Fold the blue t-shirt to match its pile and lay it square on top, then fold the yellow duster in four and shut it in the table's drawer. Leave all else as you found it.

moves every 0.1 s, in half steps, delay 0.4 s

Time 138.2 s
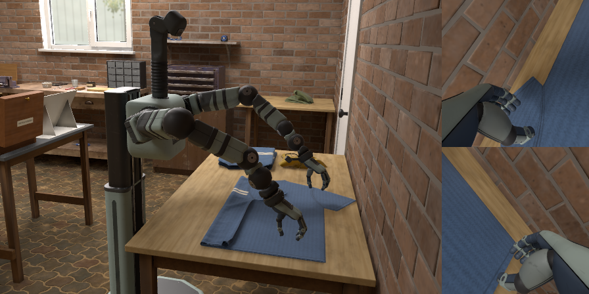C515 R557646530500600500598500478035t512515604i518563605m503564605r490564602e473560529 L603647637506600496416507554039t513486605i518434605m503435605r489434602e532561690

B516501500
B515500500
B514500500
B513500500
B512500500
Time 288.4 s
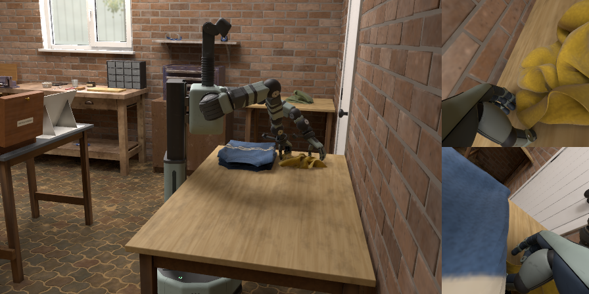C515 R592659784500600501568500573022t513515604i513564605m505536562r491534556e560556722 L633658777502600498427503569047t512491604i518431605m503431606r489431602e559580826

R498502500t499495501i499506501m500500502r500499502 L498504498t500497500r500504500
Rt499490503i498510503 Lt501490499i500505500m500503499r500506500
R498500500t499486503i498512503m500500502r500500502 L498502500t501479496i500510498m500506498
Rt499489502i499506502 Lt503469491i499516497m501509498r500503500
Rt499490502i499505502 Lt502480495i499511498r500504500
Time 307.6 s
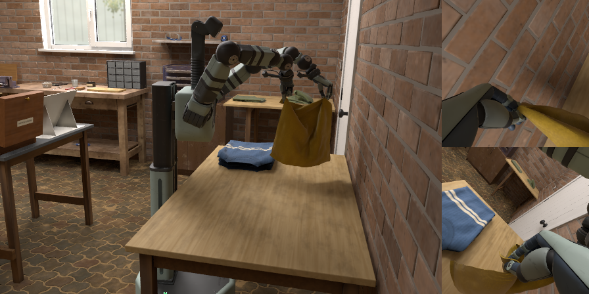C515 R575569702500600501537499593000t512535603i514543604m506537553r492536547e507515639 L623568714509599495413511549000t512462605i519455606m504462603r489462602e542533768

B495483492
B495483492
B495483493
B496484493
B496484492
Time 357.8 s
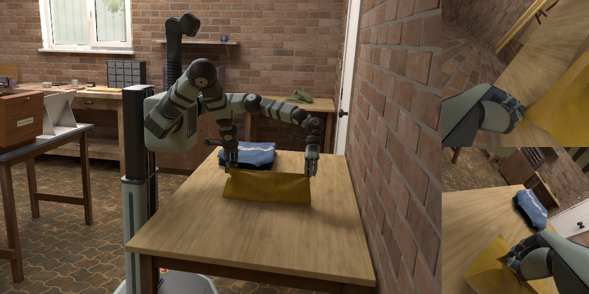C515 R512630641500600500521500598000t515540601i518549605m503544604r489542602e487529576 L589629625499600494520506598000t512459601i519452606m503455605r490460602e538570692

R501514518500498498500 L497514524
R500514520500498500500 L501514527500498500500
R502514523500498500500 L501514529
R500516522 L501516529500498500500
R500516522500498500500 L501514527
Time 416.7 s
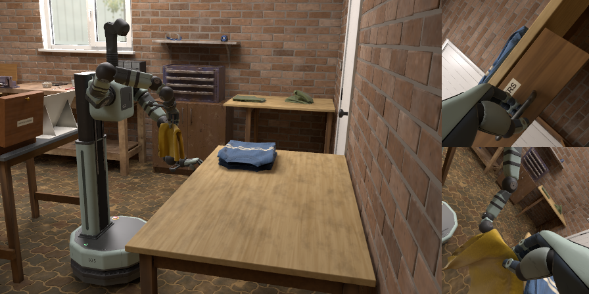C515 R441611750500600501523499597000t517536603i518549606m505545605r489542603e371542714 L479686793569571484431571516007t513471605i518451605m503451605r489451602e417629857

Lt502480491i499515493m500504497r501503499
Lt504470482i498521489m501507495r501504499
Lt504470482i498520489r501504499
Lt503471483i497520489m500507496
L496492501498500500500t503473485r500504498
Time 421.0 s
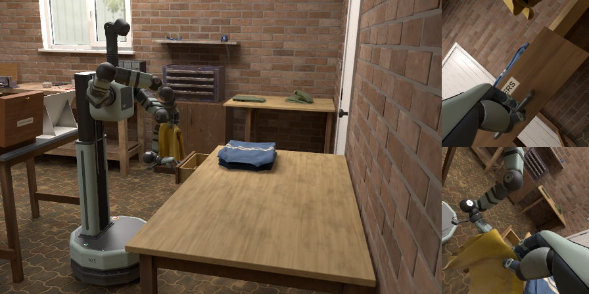C515 R441611750500600501523499597000t517536603i518549606m505545605r489542603e371541714 L444686801569571484431571516000t513462603i518456605m502459603r489455601e417615836

hold
hold
hold
hold
hold
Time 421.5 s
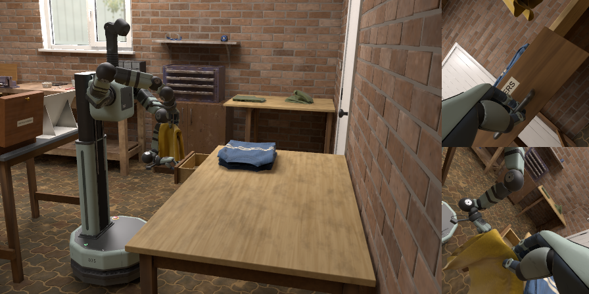C515 R441611750500600501523499597000t517536603i518549606m505545605r489542603e371541714 L443686801569571484431571516000t513462603i518456605m502459603r489455601e417614835

L489494504500500502500
L485494505499500504500
L482494507501500504500
L480494506501498504500
L480494506501498504500e507492503
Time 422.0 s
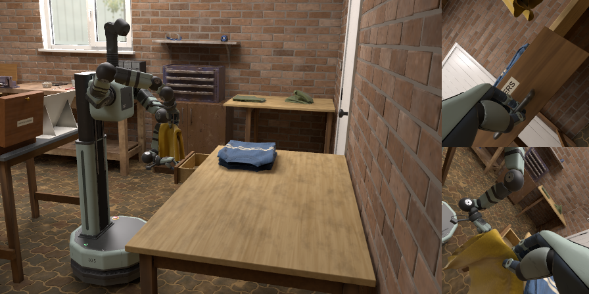C515 R441611750500600501523499597000t517536603i518549606m505545605r489542603e371541714 L443686801569571484431571516000t513462603i518456605m502459603r489455601e417614835

L482494507501500504500
L482494507501500506500
L480494506
L480494506501500504500
L480494506501500504500e507492503
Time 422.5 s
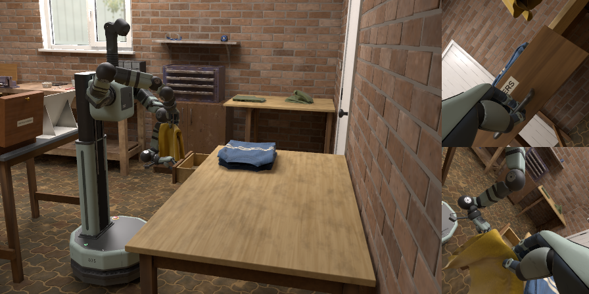C515 R441611750500600501523499597000t517536603i518549606m505545605r489542603e371541714 L440686802566574485428568517000t513462603i518456605m502459603r489455601e418612835

L482494507501500504500
L482494507501500504500
L480494506499498504500
L480494506499498504500
L480494506501500504500e507494503
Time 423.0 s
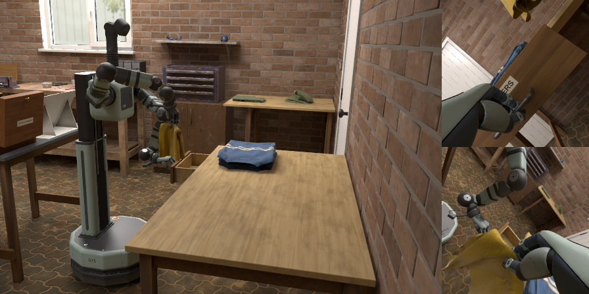C515 R441611750500600501523499597000t517536603i518549606m505545605r489542603e371541714 L437686803562577485425564518000t513461603i518456605m502459603r489455601e419611836

L480494506501500504500e509494506
L482494507501500504500
L482494507501500504500
L480494506501500504500
L480494508
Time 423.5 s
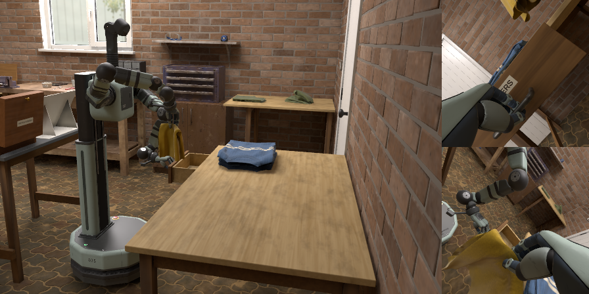C515 R441611750500600501523499597000t517536603i518549606m505545605r489542603e371541714 L434686803559579486423561518000t513461603i518455605m502459603r489455601e420610836

L480494506499500504500
L480494506501500504500e507496507
L480494508
L480494506502500502500
L480494506501500504500
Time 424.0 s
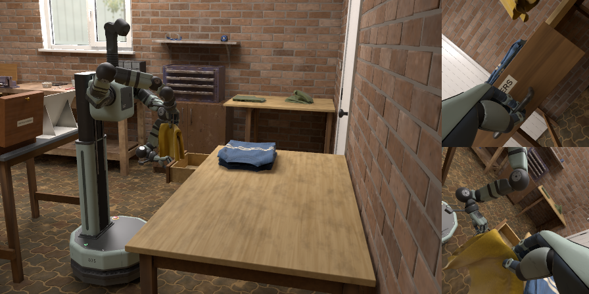C515 R441611750500600501523499597000t517536603i518549606m505545605r489542603e371541714 L431686804557581486421558518000t513461603i518455605m502459603r489455601e421609836

L482494507
L482494507500498502500e505498505
L480494508502498502500
L480494508501500504500
L480494506
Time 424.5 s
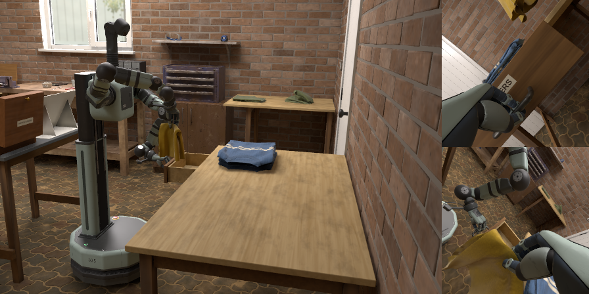C515 R441611750500600501523499597000t517536603i518549606m505545605r489542603e371541714 L428686805553584487419555519000t513461603i518455605m502459603r489455601e421609837

L482494507500500502500
L480494506501500504500
L480494506e505500507
L480494506t504474485m502506497e505500507
L480494506500500502500
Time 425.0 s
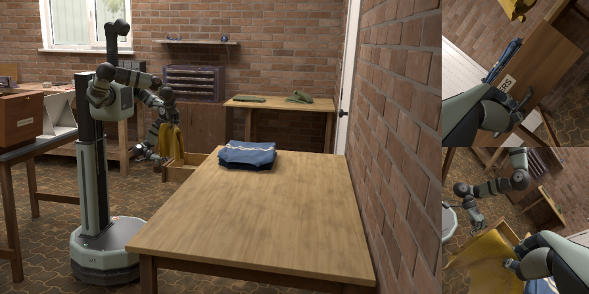C515 R441611750500600501523499597000t517536603i518549606m505545605r489542603e371541714 L425686805552585488417553519000t513461602i518455605m502459603r489455601e422609837

L480494508501500504500
L480494506
L480494506500500502500i498521490
L480494506500500502500t503475485e503502507
L480494506502500502500
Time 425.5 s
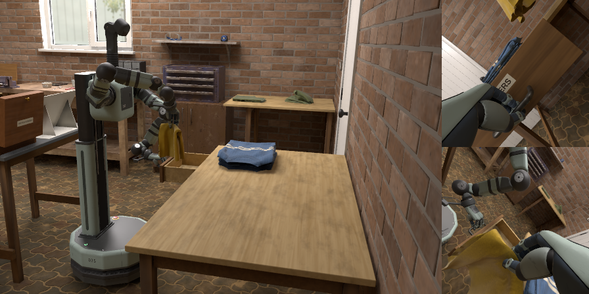C515 R441611750500600501523499597000t517536603i518549606m505545605r489542603e371541714 L422686806549586488416551519000t513461603i518455605m504459604r490455601e422609838

L480494506501500504500i498522489
L480494506
L480496506500500502500
L478496506e501504506
L480494506502500502500
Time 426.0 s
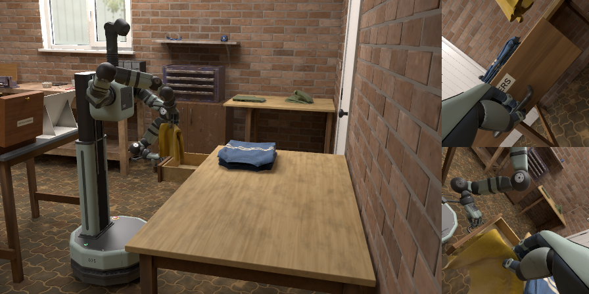C515 R441611750500600501523499597000t517536603i518549606m505545605r489542603e371541714 L419686807547588489415548520000t514460603i518454606m504459604r490455601e423609839

L480494506
L480496506500500502500
L480494506500500502500e503502505
L480494506e504504509
L482496507500500502500
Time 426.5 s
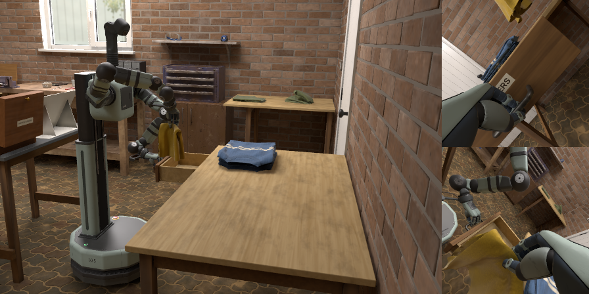C515 R441611750500600501523499597000t517536603i518549606m505545605r489542603e371541714 L416686807545589489414546520000t513460603i518454606m504460604r490455601e423610840

hold
hold
hold
hold
hold
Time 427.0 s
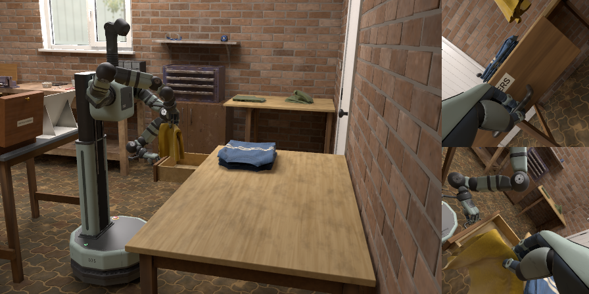C515 R441611750500600501523499597000t517536603i518549606m505545605r489542603e371541714 L413686808544589489413545520000t513460602i518454606m504460604r490455601e423611841

hold
R498504502
R498512498
R499516496
R499518496 Lt502476486
R501520496
R501520496
R500520498
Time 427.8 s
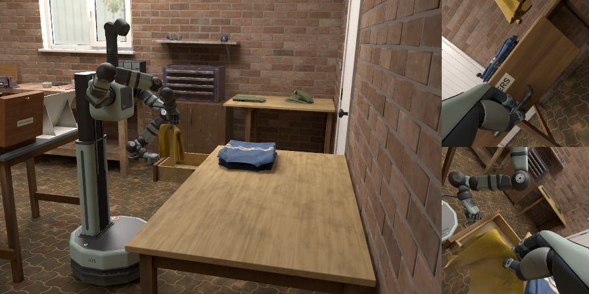C515 R441613750500600501523499597000t517536603i518549606m505545605r489542603e372542713 L413686808544589489413545520000t513460602i518454606m504460604r490455601e423611841

R500522498498498500500 Li498523488
R500524498
R500524498
R502524498500500498500
R502526498
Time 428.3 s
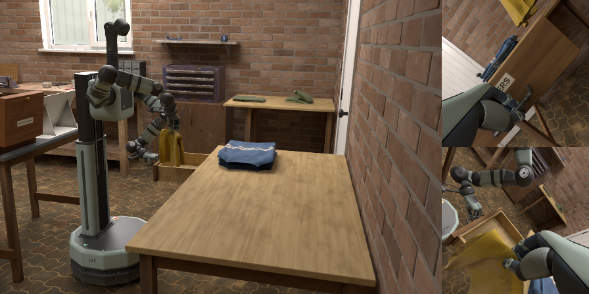C515 R442619748500600501523499597000t517536603i518549606m505545605r489542603e373544713 L413686808544589489413545520000t513460602i518454606m504460604r490455601e423611841

R502526498
R502526500
R502524500
R504526501e516524499
R504526501
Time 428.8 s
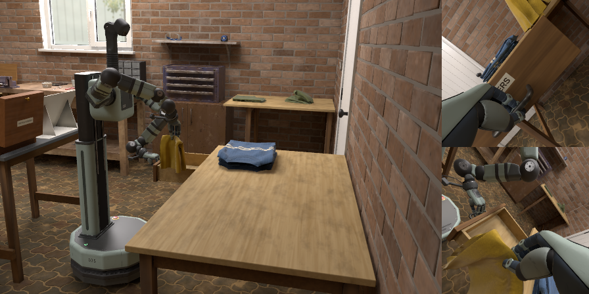C515 R443626747500600500522500597000t517536603i518549606m505545605r489542603e376547713 L413686808544589489413545520000t513460602i518455606m504460604r490456601e423611841

R502524502498500500500
R504522509
R505524515498500500500
R508524522496500501500
R510524531494500501500
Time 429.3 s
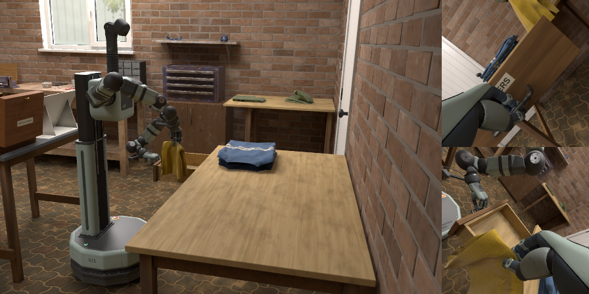C515 R444634746500600500522500597000t517536603i518549606m505545605r489542603e380552713 L413686808544589489413545520000t513460602i518455606m504460604r490456601e423611841

R511522539494500501500
R509520540494500501500
R509518540494500501500
R507516540492500500500
R507512540491500502500
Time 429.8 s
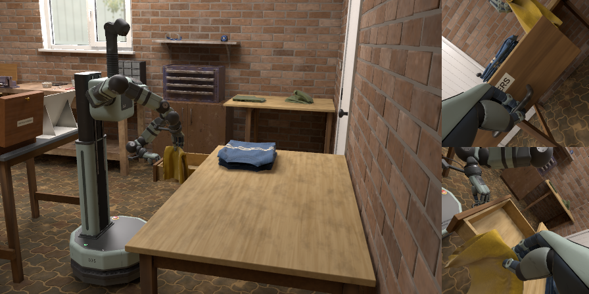C515 R447642750500600497522503597000t517536603i518549606m505545605r489542603e385555715 L413686808544589489413545520000t513460602i518455606m504460604r490456601e423611841

R504512542489500502500 Lt501477486r501503499
R506510542487500502500
R506510544487500502500
R508510544487500502500t501529483
R506510544487500502500
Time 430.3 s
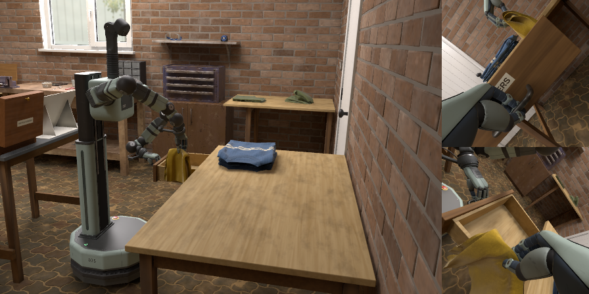C515 R450647760498599490522510597000t517536604i518549606m505545605r489542603e393556722 L413686808544589489413545520000t513460602i518455606m504460604r490456601e423611841

R506512542489500502500
R505514540489500502500
R505516538489500502500e527516538
R505518536489500502500
R504522533491500502500
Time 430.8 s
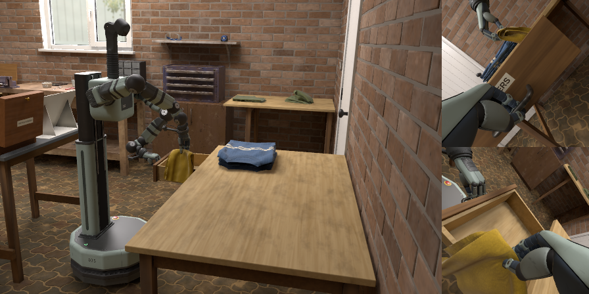C515 R452651770496598479522522595000t516536604i518549606m505545605r489542603e401555732 L413686808544589489413545520000t513460602i518455606m504460603r490456601e423611841

R504524533491500502500
R504524533492500500500
R504526533492500500500
R503526529494500501500
R505526529494500501500
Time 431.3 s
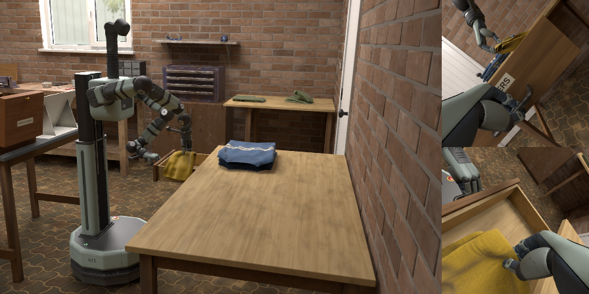C515 R455656779493595470521531593000t516536604i518549606m505545605r489542603e408558742 L413686808544589489413545520000t513460602i518455606m504460603r490456601e423611841

R503526527492500500500
R501524527492500500500
R501514516
hold
hold
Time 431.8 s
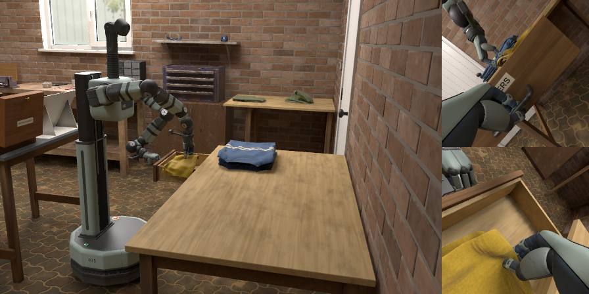C515 R456663787492593464520537590000t516536604i518549606m505545605r489542603e413563753 L413686808544589489413545520000t513460602i518455606m504460603r490456601e423611841

R495498503500500500500
hold
hold
hold
hold
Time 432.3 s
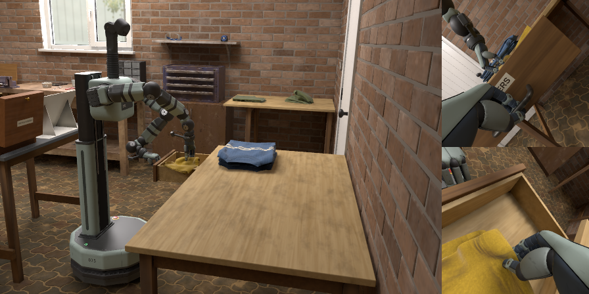C515 R457667790492591460520541589000t516536604i518549606m505545605r489542603e415566758 L413686808544589489413545520000t513460602i518455606m504460603r490456601e423611841

Lt501478487i497524487
hold
hold
hold
hold
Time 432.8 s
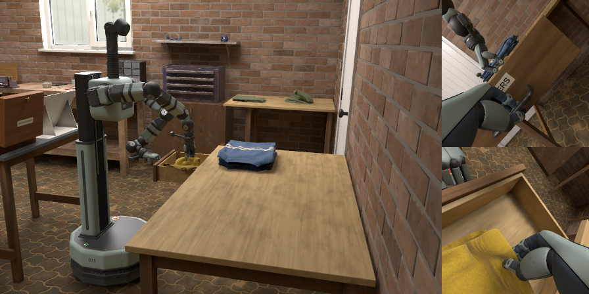C515 R457667791491591460520541589000t516536604i518549606m505545605r489542603e415566758 L413686808544589489413545520000t513460602i518455606m504460603r490456601e423611841

hold
hold
hold
R499502504
R500504508498500502500
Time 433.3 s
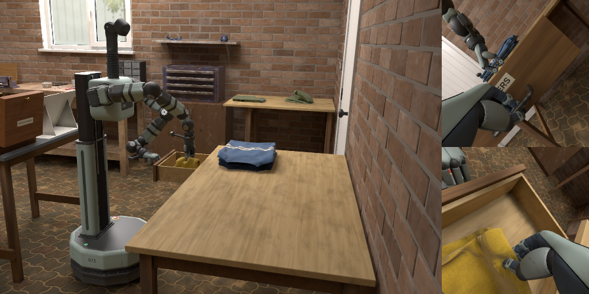C515 R457667791491591460520541589000t516536604i518549606m505545605r489542603e415566758 L413686808544589489413545519000t513460602i518455606m504460603r490456601e423611841

R499508514496500501500
R499508516496502501500
R501510518496502501500
R501512518496500501500
R501514518496500501500
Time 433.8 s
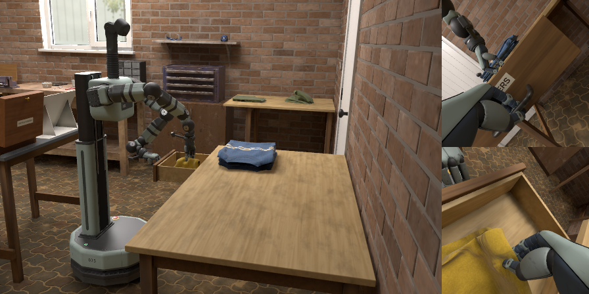C515 R457668792491591459520542589000t516536604i518549606m505545605r489542603e415567759 L413686808544589489413545519000t513460602i518455606m504460603r490456601e423611841

R501516518494500501500
R502516521
R502516523496500499500
R502516523496500499500
R501518525
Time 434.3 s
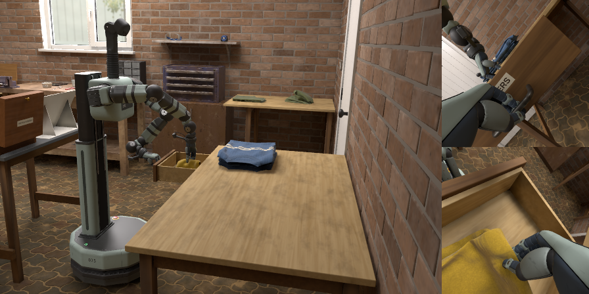C515 R458672796489589456520545587000t516536604i518549606m505545605r489542603e416571766 L413686808544589489413545519000t513460602i518455606m504460603r490456601e423611841

R502516523498500500500
R500516520498500502500
R502516521
R500516520498500500500
R501514518
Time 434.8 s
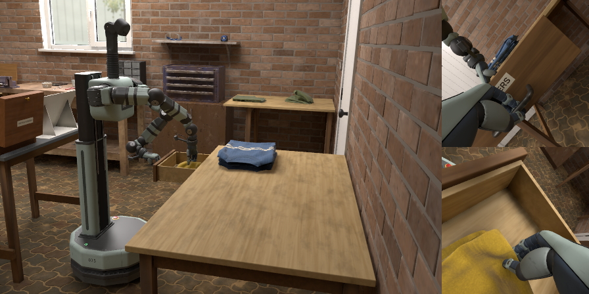C515 R460677802489588453520548585000t516536604i518549606m505545605r489542603e417577774 L413686808544589489413545519000t513460602i518455606m504460603r490456601e423611841

R501512516
R499512516
R499510514498500500500
R500508512
R498504510
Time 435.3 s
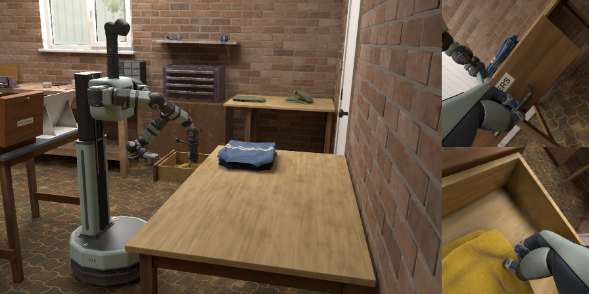C515 R461682807488587452519550585000t516536604i518549606m505545605r489542603e416583782 L413686808544589489413545519000t513460602i518455606m504460603r490456601e423611841

R497502506
hold
hold
hold
hold
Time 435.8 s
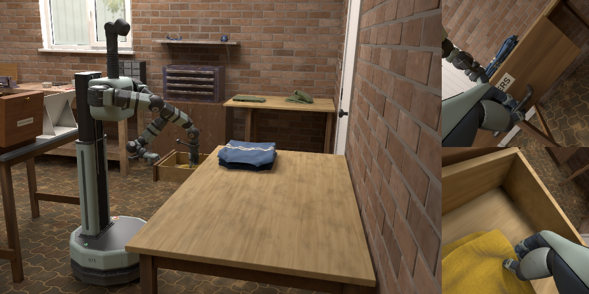C515 R462685810488586451519550584000t516536604i518549606m505545605r489542603e415588787 L413686808544589489413545519000t513460602i518455606m504460603r490456601e423611841

hold
R494496497
hold
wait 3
Rt500526485i498480491m499493496
Rt498515493i498488495m499497498r500502500
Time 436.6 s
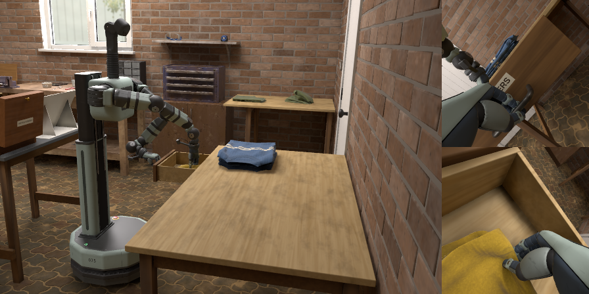C515 R461685810488587451519550584000t516536604i518549606m505545605r489542603e415588786 L413686808544589489413545519000t513460602i518455606m504460603r490456601e423611841

R496500501t497501499i499496498m499501500r500505499
R496500501502500498500t497495501i501499500m500503501r500506499
R497498504t497493501i501501500m500504501r500506500
R500496502504500499500t497494501r500503500
R497498504504500499500t498494501i500504500m500504500r500504500
R497498504507500497500t500499500i500501500m500501500r500501500
R497496507507500497500t500497500i500504500m500504500r500504500
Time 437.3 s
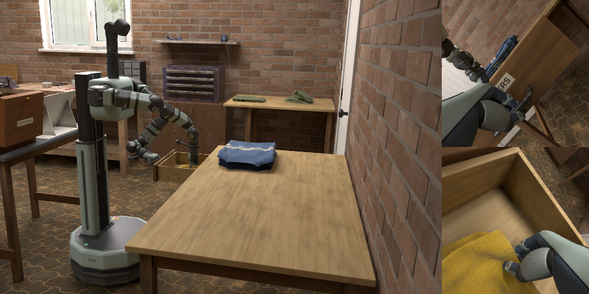C515 R461685810489587452520549585003t514532604i518548606m503548605r489547602e415588786 L413686808544589489413545519000t513460602i518455606m504460603r490456601e423611841

R498496508507500497500t501500500i500501500m500501500r500501500
R498498508509500498500t500496500i500504500m500504500r500504500
R498498508511500498500t500499500i500501500m500501500r500501500
R498498510513500498500t500496500i500504500m500504500r500504500
R500496510515500497500t500499500i500501500m500501500r500501500
